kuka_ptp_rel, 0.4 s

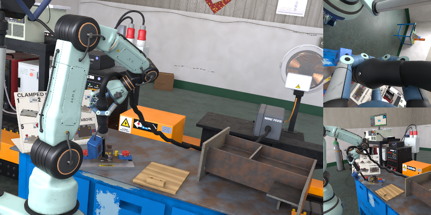R joints 17 -1 115 30 104 -112, 252 49 1255, -43 63 -64, 16 76 63, 0, tips 0 -11 132, 4 1 131, -7 0 131. Torso joints 322. Base. Camera -810 -604 1624, 91 32 -26, 36 -92 13

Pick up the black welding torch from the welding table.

PTP_REL {A1 -1.17, A2 1.22, A3 0.09, A4 0.51, A5 -1.67, A6 0.28}
GRIP(3.6)
